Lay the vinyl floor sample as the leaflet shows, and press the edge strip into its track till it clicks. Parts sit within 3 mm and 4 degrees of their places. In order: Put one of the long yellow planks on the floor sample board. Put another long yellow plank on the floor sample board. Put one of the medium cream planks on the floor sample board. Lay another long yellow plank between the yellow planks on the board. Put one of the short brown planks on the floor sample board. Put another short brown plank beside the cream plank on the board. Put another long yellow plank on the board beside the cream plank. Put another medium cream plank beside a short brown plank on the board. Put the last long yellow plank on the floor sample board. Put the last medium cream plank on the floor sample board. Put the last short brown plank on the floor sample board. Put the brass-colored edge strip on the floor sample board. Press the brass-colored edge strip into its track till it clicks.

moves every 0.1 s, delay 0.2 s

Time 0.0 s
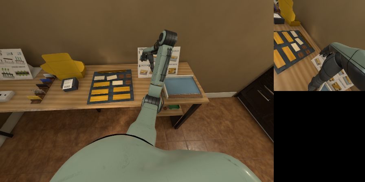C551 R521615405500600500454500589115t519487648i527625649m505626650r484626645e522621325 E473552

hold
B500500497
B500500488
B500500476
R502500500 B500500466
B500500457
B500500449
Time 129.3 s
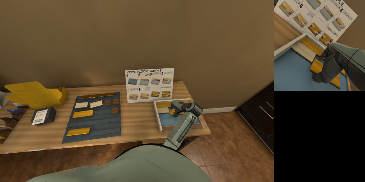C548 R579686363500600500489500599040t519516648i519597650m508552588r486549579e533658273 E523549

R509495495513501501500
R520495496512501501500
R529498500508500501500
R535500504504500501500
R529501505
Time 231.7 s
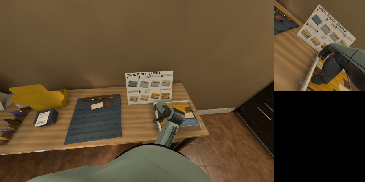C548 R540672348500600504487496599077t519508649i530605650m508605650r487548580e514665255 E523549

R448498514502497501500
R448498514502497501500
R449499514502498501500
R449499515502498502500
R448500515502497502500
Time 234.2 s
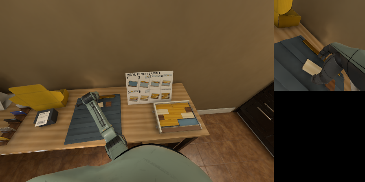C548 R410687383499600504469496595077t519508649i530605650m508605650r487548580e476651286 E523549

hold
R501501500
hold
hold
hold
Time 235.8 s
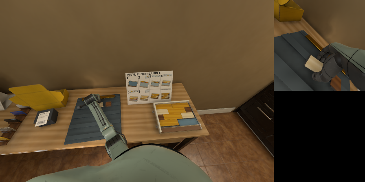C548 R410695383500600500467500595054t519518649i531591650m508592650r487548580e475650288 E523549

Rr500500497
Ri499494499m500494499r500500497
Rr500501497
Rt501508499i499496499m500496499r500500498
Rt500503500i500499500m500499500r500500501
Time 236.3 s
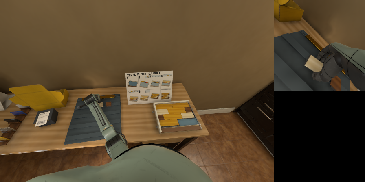C548 R410695383500600500467500595052t519520649i531591650m508591650r487549573e475650288 E523549

Rt500499500i501501500m500501500
hold
Ri500501500m500501500
Rt500499500i500501500m500501500
Rt500497500i500503500m500503500
Rt500496500i500503500m500504500
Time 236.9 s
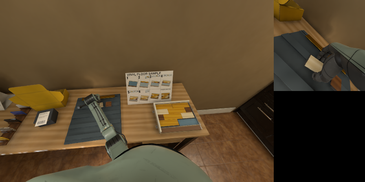C548 R410696383500600500467500595055t519518649i531593650m508593650r487549574e475650288 E523549

Rt500498500i500503500m500503500r500500501
Rt500501500m500501500r500500503
Rr500500505
R500500500
Rr500500503
hold
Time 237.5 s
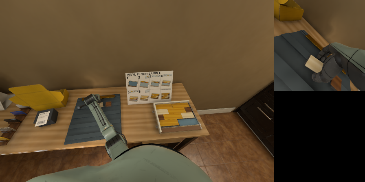C548 R410696383500600500467500595061t519516649i531596650m508596650r487549576e475650288 E523549

hold
Rt500504500i500496500m500497500
Rt500505500i500495500m500495500
Rt500505500i500495500m500495500
Rt500499500i500499500m500495500
Rt500503500i499499500m500499500
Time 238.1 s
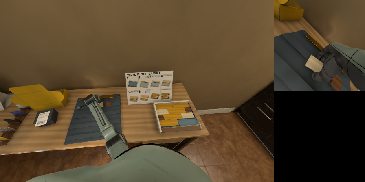C548 R410696383500600500467500595054t519519649i531593650m508593650r487549579e475650288 E523549

Rt501508499i499497499m500498499r500500498
Rt501512498i499495499m500497499r500500496
hold
Rt500510499i500494500m500495499r500500497
R501500500r500500497
Rr500500497
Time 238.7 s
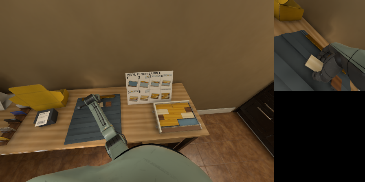C548 R410696383500600500467500595052t520521648i530592650m508592650r487549576e475650287 E523549

R500500500r500501497
Rr500501497
hold
Rr500501497
hold
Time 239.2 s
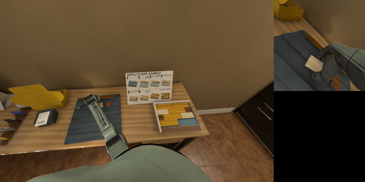C548 R410696383500600500467500595052t519520649i531591650m508592650r487550571e475650288 E523549

hold
R500496500r500501498
R500491499500501500500
R498484495500503500500
R495479487500505500500
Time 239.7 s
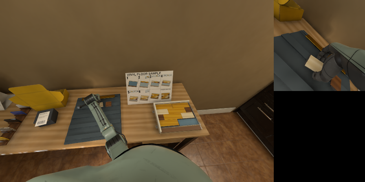C548 R410695383500600500468500595052t519520649i531591650m508592650r487551568e475650287 E523549

R490480473500509500500
R484485461500514500500
R481490453500518500500
R480495449499519499500
R479499448499519499500
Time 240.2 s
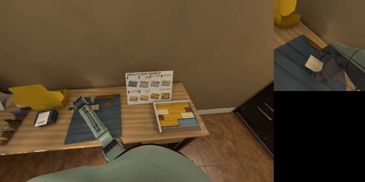C548 R405685369499600501485499599052t519520649i531591650m508592650r487551567e473652282 E523549

R480504449499519499500
R481509453499517499500
R484513459499515499500
R490519472499510500500
R495522487499505500500
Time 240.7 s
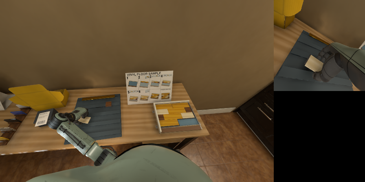C548 R394687343500600500519500598052t519520649i531591650m508592650r487551567e465652270 E523549

R498517496
R499508499
R500503499500500500500t502511499
hold
hold
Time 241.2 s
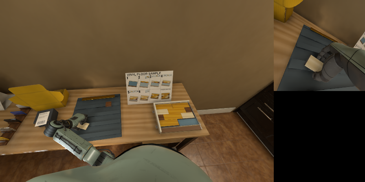C548 R392695337500600500526500596052t519520649i531591650m508592650r487551567e464652267 E523549

hold
Rt500508499i499496499m500496499
Rt500503500i500499500m500499500
Rt500499500i500501500m500501500
hold
Rt500499500i500501500m500501500
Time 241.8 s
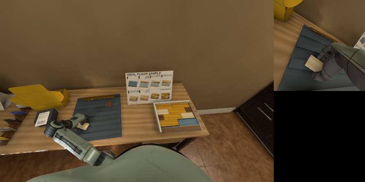C548 R392695337500600500526500596054t520520649i531593650m508593650r487551567e464653267 E523549

Rt500499500i500501500m500501500
Rt500497500i500503500m500503500
hold
Rm500501500r500499503
Rr500497507
Rr500497508
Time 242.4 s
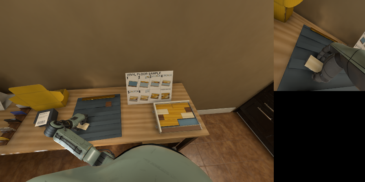C548 R392695337500600500526500596060t520516649i531596650m508596650r487551567e464653267 E523549

Rt500501500r500498508
Rr500500506
hold
hold
R500493498t500496500i500503500m500504500r500500501
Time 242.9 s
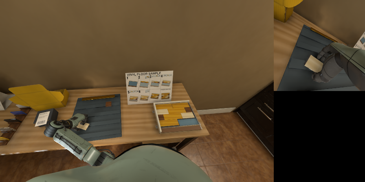C548 R392695337500600500526500596060t520517649i531596650m508596650r487548578e464653267 E523549

R500484496t500493500i500507500m500507500
R500473495500499500500t500491500i500508500m500509500
R500467496500497500500
R499471498500491500500
R499479500499485499500
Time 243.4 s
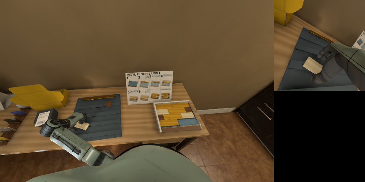C548 R392684335500600500524500597076t520508649i531604650m509604650r487548580e463652267 E523549

R500488501499482499500
R500493501500481500500
R500496500500481501500
R500497500500481501500
R501499500500481500500
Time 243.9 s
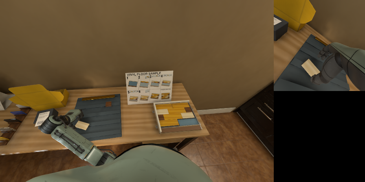C548 R392678335500600500495500600078t520507649i531604650m509605650r487548580e466654267 E523549

R500498501500481500500
R500499501499482500500
R500499500499482500500
R500499500500481501500
R500499500500481501500
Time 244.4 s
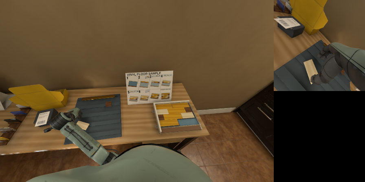C548 R392677335501600499457501590078t520507649i531604650m508605650r487548580e473656268 E523549

R501500501500482500500
R501500501499482500500
R501501500499481500500
R500500500500481501500
R500500500500482501500
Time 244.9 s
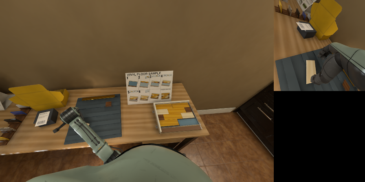C548 R392677336501600499430502571078t520507649i531604650m508605650r487548580e476657269 E523549

R500500501499482500500
R500501501499481500500
R500501501500481500500
R500501500500481500500
R501501500499482500500
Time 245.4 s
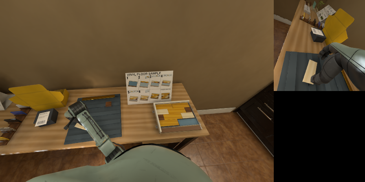C548 R392677336501600499409502541078t520507649i531604650m508605650r487548580e477656274 E523549

R501502500499482500500
R500502501500481500500
R500502501500481500500
R500501501500482500500
R500502500499482500500
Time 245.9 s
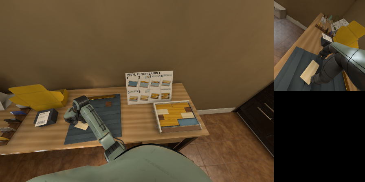C548 R392678336502600500400502506078t520507649i531604650m508605650r487548580e475654280 E523549

R500502500499481500500
R500502500500481500500
R500502500500482500500
R501503500500482500500
R500503501500481500500
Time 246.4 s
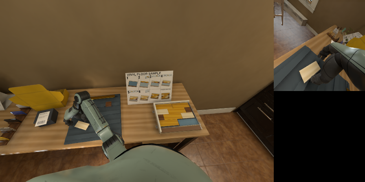C548 R392679336502600501404502471078t520507649i531604650m508605650r487548580e472649287 E523549

R500503500500481499500
R500502500500481499500
R500503500500481500500
R500503500499482500500
R500504500499482500500
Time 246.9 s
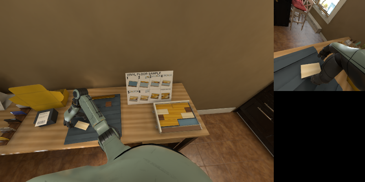C548 R392681336502600502421503438078t520507649i531604650m508605650r487548580e466643293 E523549

R500504500500481500500
R501504500500481500500
R500504501500482500500
R500505501500483500500
R500506500499483500500
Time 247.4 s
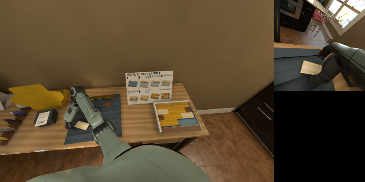C548 R392683336501600501448502414078t520507649i531604650m508605650r487548580e460635299 E523549

R501506500499486500500
R501506501499490500500
R500506500499493501500
R500505500499496501500
hold
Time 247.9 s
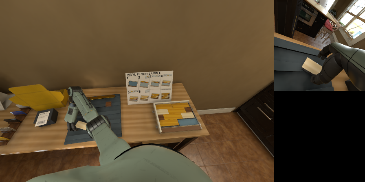C548 R392687336500600500472500404078t520507649i531604650m508605650r487548580e454626304 E523549

hold
R500500500
hold
R500501500t500501500i500499500m500498500
R500508501499500500500t500504500i500496500m500495500
R500515502498500500500t500508500i500492500m500491500
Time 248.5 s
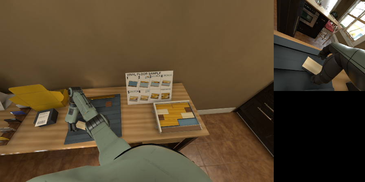C548 R392688336500600499474499403078t520507649i531604650m508605650r487548580e453625305 E523549

R500515502t500510500i500490500m500490500
R500512501t500510500i500489500m500489500
R500508500t500510500i500495500m500495500
R500504500t500502500i500495500m500495500
R500502500t500500499i500498499m500499499
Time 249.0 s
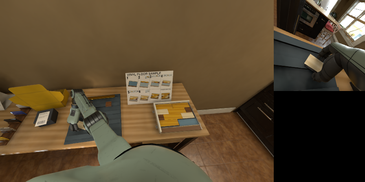C548 R392695337500600497474497403054t520518649i531592650m508592650r487548580e451621307 E523549

Rt500504499i499496499m500497499r500500498
R500502500t500509499i499495499m500496499r500500496
hold
Rt500510499i500494499m499495499r500500496
Ri500494500r500500497
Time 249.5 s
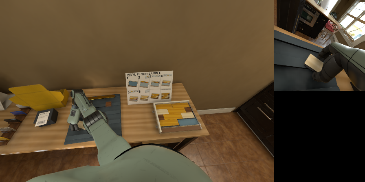C548 R392696337500600497474497403052t520519649i531591650m509591649r487548577e451620307 E523549

Rr500500497
Rr500501497
hold
R501497499r500501497
R501492499
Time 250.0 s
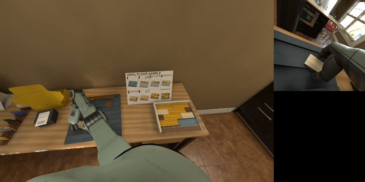C548 R392695337500600497474497403052t520519649i531590650m508590649r487549572e451620308 E523549

R500483500502500500500t501510499r500501497
R500475501503502500500
R506478502502508499500
R512485505500514500500r500501499
R515492507499517501500
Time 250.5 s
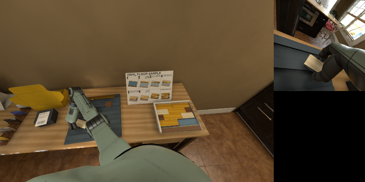C548 R392687337499600500472500404052t519519649i531590650m508590649r487550568e453625305 E523549

R516496508499519500500
R516497507499519500500
R516497507499519501500
R517498507499519501500
R518498507500519501500
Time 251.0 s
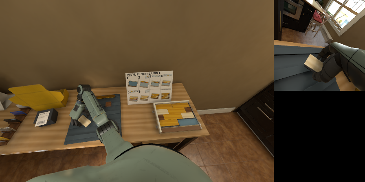C548 R400684341499600500442499419052t519519649i531590650m508590649r487551567e464636301 E523549

R519498507500519501500
R521498506500519501500
R522498506500519501500
R524498505500519501500
R527498505500519501500
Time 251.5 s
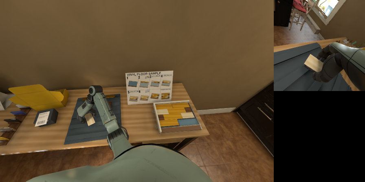C548 R411682345497600500416497446052t519519649i531590650m508590649r487551567e477646295 E523549

R530498505500518501500
R533497504500518501500
R537497503500519500500
R541497503500519500500
R545497502500519500500
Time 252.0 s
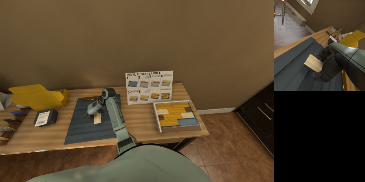C548 R427681348495600502402495479052t519519649i531590650m508590649r487551567e489655286 E523549

R550497501500519499500
R553497501500518499500
R554497500499517499500
R555497500499517499500
R555497500500516499500
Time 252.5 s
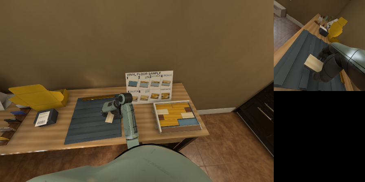C548 R454679349495600504401494515052t519519649i531590650m508590649r487551567e501661273 E523549

R555497499500515499500
R555497499499515499500
R555497499499514499500
R555497498499514498500
R555497499499514498500
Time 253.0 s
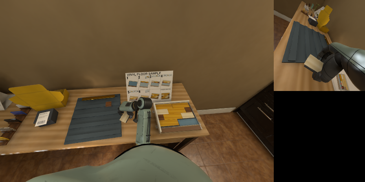C548 R484677349495600504411494544052t519519649i531590650m508590649r487551567e509664264 E523549

R555497499499514498500
R556497499499514498500
R556497499499513499500
R556497499499513499500
R556497499499513498500
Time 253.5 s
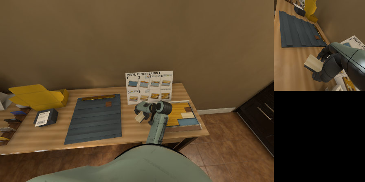C548 R514675348497600504426495567052t519519649i531590650m508590649r487551567e514664261 E523549

R556497499499513498500
R556496499499514499500
R556496499499514499500
R556497499499513499500
R556497499499513499500
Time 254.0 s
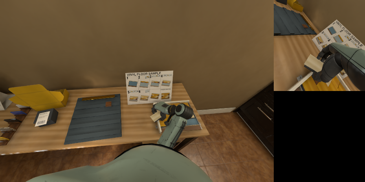C548 R545673347498600503446496584052t519519649i531590650m508590649r487551567e522662264 E523549

R556497499499514499500
R556498499499514499500
R556498499499513499500
R556499499500513499500
R555504499500513499500
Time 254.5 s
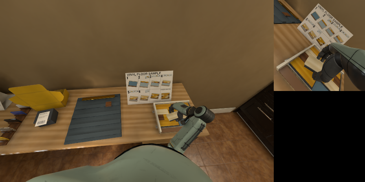C548 R576672346498600502469497595052t519519649i531590650m508590649r487551567e534659268 E523549

R551511499499513499500
R536525499499509498500
R518537500500504498500
R505537501i499494499m501496500
R500530500
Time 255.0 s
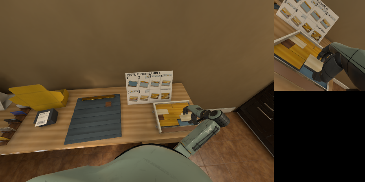C548 R600680345499600502489498599052t519519649i531590650m508590649r487551567e544655270 E523549

R499520500500500499500
R500511501
R500504501
hold
hold
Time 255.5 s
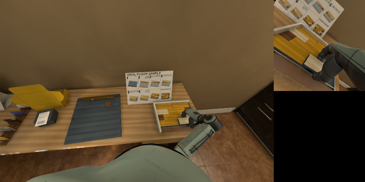C548 R601692346500600502490498599052t519519649i531590650m509590650r487551567e541657268 E523549

Rt501508499i499496499m500497499
Rt500503500i500499500m500499500
Rt500499500i500501500m500501500
hold
Rt500499500i500501500m500501500
Rt500499500i500502500m500502500r500499501
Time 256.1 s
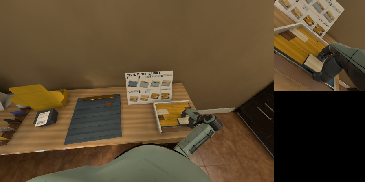C548 R601692346500600502490498599053t519518649i531590650m509591650r487551567e541657268 E523549

Rt500497500i500505500m500505500r500498506
Rt500499500r500497508
Rm499503500r500498509
Rr500499506
Rr500500504
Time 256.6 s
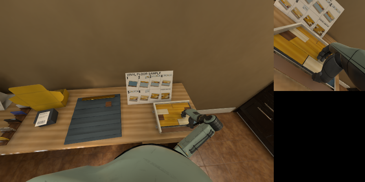C548 R601692346500600502490498599060t519516649i531595650m509595650r487549573e541657268 E523549

hold
hold
R500493500i500501500m500501500
R502487501501500500500
R511488506504500500500
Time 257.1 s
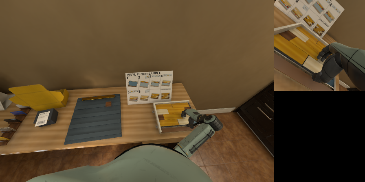C548 R601691346500600502490498599060t519516649i531596650m508596650r487548579e541657268 E523549

R521493511506500501500
R527496514507500501500
R527499515508501501500
R525503514508501501500
R522506511507501500500t500499500
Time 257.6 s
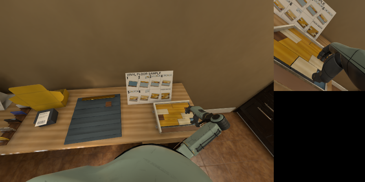C548 R610687351499599511490489599061t519516649i531596650m508597650r487548579e547654270 E523549

R513510507505500499500
R503512502
R496508500
R492502499
R489500499
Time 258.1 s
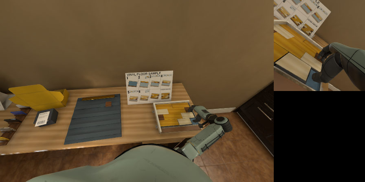C548 R617691356498598519490480598062t519515649i531596650m508597650r487548579e553650272 E523549

R488500499
R491500500
R495501500
R503501500
R509500501t504501500
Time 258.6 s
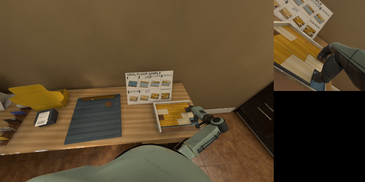C548 R612691355499598520490480598062t516515649i531596650m508597650r487548579e549653270 E523549

R508499501t503501500
R503500500t501501500
hold
hold
R500492498t499498500i500502500m500501500
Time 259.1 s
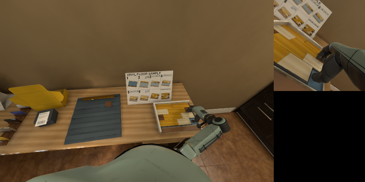C548 R615691356498598520490480598062t520516649i531596650m508597650r487548579e551652271 E523549

R501484496t499495500i500505500m500505500
R501474496t500492500i500508500m500508500
R496467497
R479469501t500496500
R460477505500500501500
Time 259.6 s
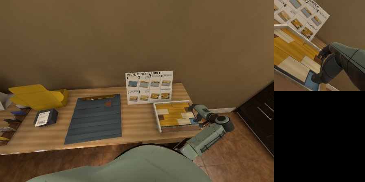C548 R615683354499598520491480598073t519510649i531603650m508603650r487548579e551652271 E523549

R448486507
R445493508501500500500
R444498508
R444500508
R445500508501500501500
